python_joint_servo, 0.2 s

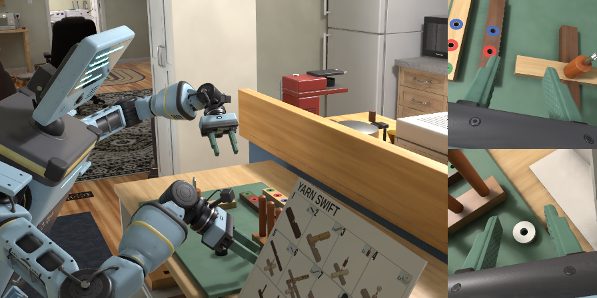R joints 94 38 -59 114 -151 85 59, 631 -171 77, 79 3 -62, 3 -100 0, 48. L joints 132 74 -88 94 -48 69 -53, 541 342 166, 27 -71 -65, -94 -35 0, 48. Torso joints 345. Base. Camera 664 -1414 682, -7 96 -28, 100 6 -3
right.servo_j([1.649, 0.655, -1.025, 1.987, -2.627, 1.488, 1.032])
right.gripper.move(0.048)
left.servo_j([2.301, 1.295, -1.544, 1.637, -0.842, 1.206, -0.920])
left.gripper.move(0.048)
torso.move(0.345)
base.move(0.000, 0.000, 0.000)

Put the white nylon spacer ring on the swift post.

right.servo_j([1.650, 0.654, -1.036, 1.982, -2.632, 1.480, 1.039])
left.servo_j([2.301, 1.295, -1.545, 1.637, -0.843, 1.206, -0.922])
